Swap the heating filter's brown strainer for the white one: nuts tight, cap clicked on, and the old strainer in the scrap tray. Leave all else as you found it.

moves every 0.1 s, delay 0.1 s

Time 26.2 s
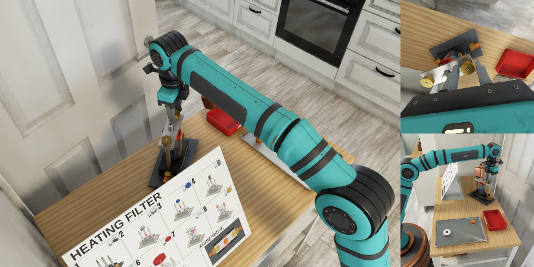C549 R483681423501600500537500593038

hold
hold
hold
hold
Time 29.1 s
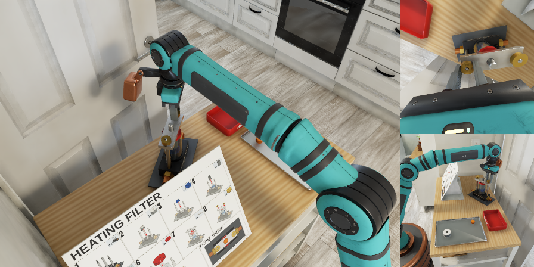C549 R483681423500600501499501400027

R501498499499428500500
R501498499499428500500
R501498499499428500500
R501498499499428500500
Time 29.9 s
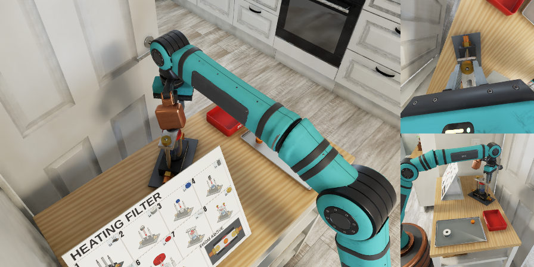C549 R483681423499600500600501502027

R501498499500476499511
hold
hold
R502499500500500500500
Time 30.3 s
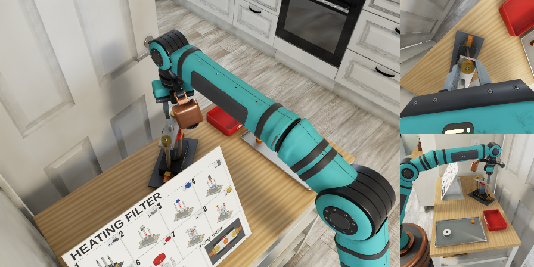C549 R483681423500600500595500532038

R502499500500507500500
R502499500500527500500
R501499499500549500500
R501498499500565500500
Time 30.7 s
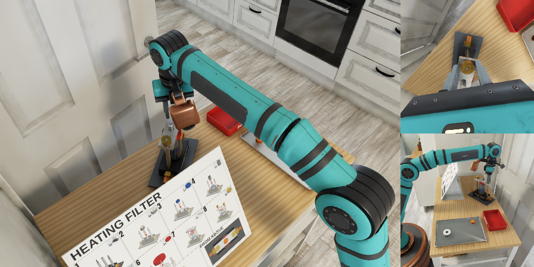C549 R483681423500600500597500525038

R501498499500571500500
R502498500500572501500
R502499500500573501500
R502498500501573501500
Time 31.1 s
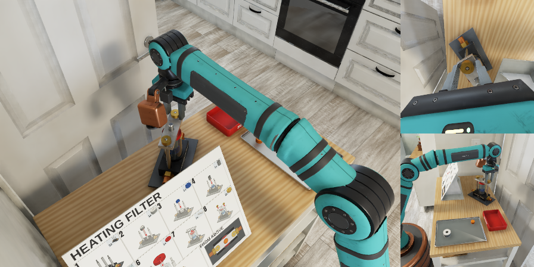C549 R483681423500600500583499444038

R501498499500573500500
R501498499500573500500
R501499499500573500500
R502499500501573500500
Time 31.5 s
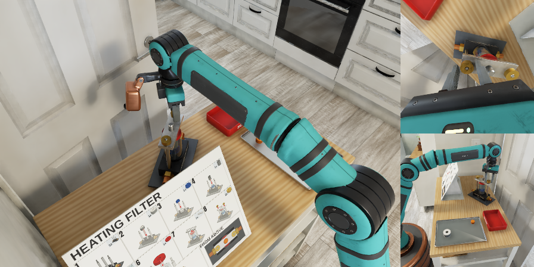C549 R483681423500600499516499401038

R502498500501572500500
R502498500501572500500
R501498499500573500500
R501499499500573500500
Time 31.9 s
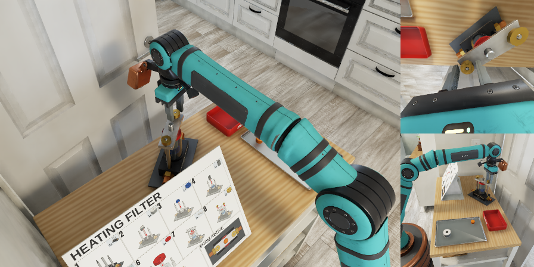C549 R483681423500600500439500421038

R501499499500573500500
R501499500501573500500
R502498500501573500500
R502498500500573499500
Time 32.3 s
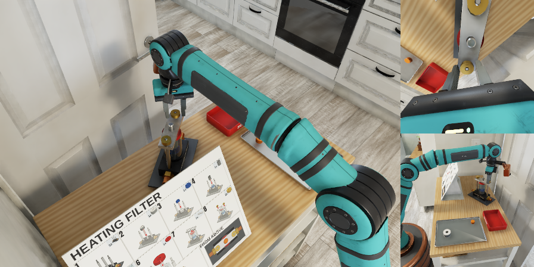C549 R483681423500600500400500491038

R502498499500572500500
R501499499500572500500
R501499499500572500500
R501498499500573499500
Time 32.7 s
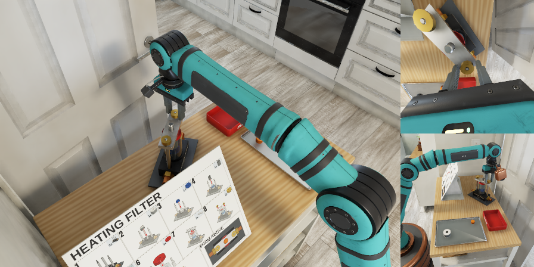C549 R483681423500600500425500566038

R501499500500573499500
R501499500500573499500
R501499500500572500500
R502498500500559500500
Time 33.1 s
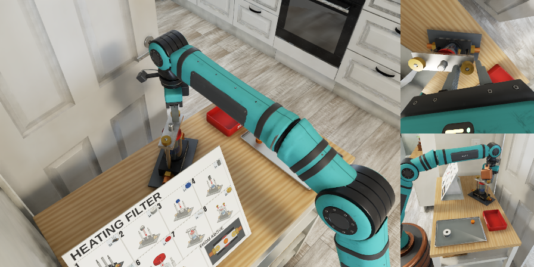C549 R483681423501600500496500600038

R502498500500543500500
R502498499500524500500
hold
hold
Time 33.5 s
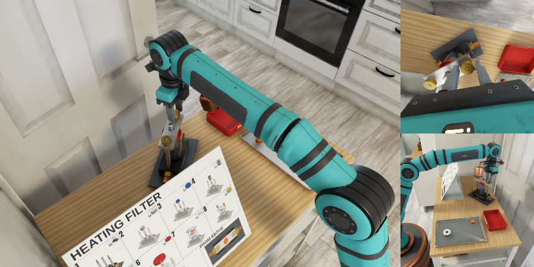C549 R483681423501600500543499590038

hold
R501499500
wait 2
R501498500500500500462
hold
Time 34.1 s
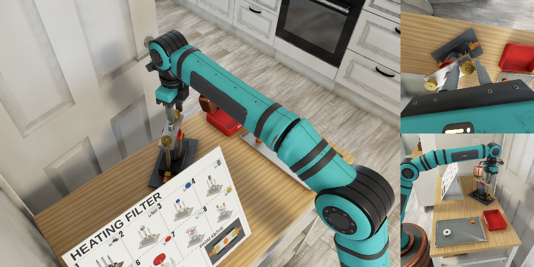C549 R483681423501600500544500590038

hold
hold
R501498499500499501500
R501498499500482501500
R502498499500460501500
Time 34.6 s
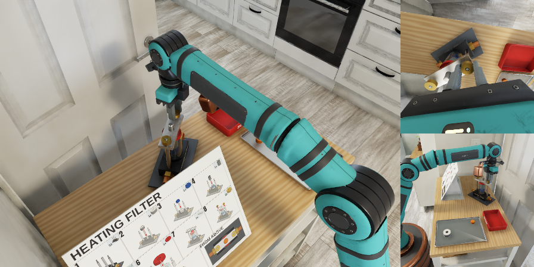C549 R483681423501600500544500590027

R502498499499441501500
R502498499499432500500
R502498499499429500500
R501498500500428500500
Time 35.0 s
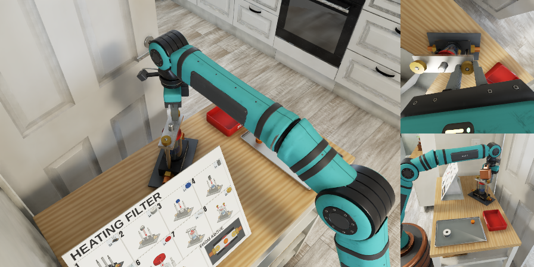C549 R483681423500600500483500599027

R501498500499428500500
R501498500499428500500
R501498500500428500500
R501498500500428500500
